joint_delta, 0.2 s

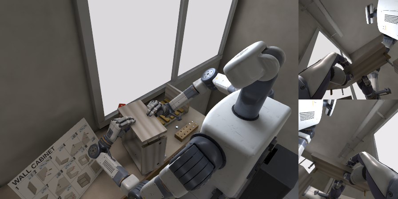R joints 71 29 -122 76 -131 -88 -152, 464 1 291, -11 99 0, 0 0 100, 10, tips 16 34 124, 24 59 126, 7 60 125, -10 43 56, -22 42 51. L joints 20 9 -2 69 137 -97 -86, 486 99 291, -11 -99 0, 1 0 -100, 10, tips 15 -33 125, 24 -58 125, 7 -58 126, -10 -43 56, -22 -42 51. Torso joints 919. Base. Camera -71 545 1031, 54 -55 -64, -69 -73 4

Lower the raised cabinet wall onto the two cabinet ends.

R494502502499501496495490t503525490i497486495m499490496r500500500l501499500 L501500496500497499502490t503473489i498513495m499512495r500500500l501501501 B500500500
